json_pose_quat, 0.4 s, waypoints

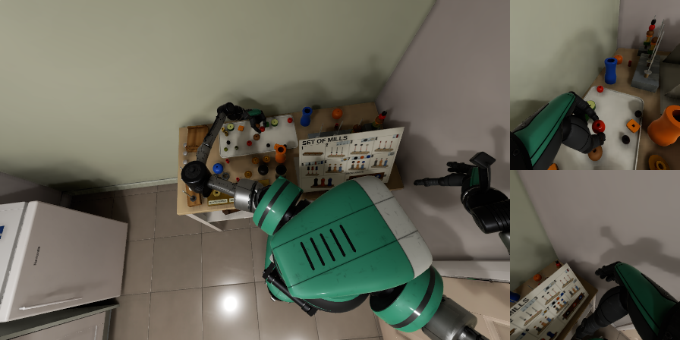R 328 -108 439, 16 52 -84, 87 -47 -13, 96, tips 15 -12 123, 21 106 124, 4 106 125, -13 107 122, -28 104 102. L 349 515 84, -7 -47 -88, -100 5 5, 13, tips 15 -26 125, 16 -63 125, 6 -44 68, -9 -41 60, -22 -40 54. Base. Camera -104 110 1070, 24 28 -93, 59 -80 -9
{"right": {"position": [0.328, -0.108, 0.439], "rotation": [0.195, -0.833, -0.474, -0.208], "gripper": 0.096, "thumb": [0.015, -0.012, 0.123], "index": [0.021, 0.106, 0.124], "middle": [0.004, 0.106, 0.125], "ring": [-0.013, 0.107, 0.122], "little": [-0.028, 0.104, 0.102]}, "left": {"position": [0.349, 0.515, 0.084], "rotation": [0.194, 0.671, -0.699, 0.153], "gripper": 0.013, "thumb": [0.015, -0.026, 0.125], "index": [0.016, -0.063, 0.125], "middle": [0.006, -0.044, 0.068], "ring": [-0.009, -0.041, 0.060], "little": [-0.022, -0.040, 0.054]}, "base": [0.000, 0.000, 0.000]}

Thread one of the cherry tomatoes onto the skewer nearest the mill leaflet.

{"left": {"position": [0.409, 0.440, 0.115], "rotation": [0.224, 0.619, -0.740, 0.140], "gripper": 0.000, "thumb": [0.015, -0.031, 0.124], "index": [0.016, -0.058, 0.124], "ring": [-0.010, -0.041, 0.060], "little": [-0.021, -0.040, 0.054]}}
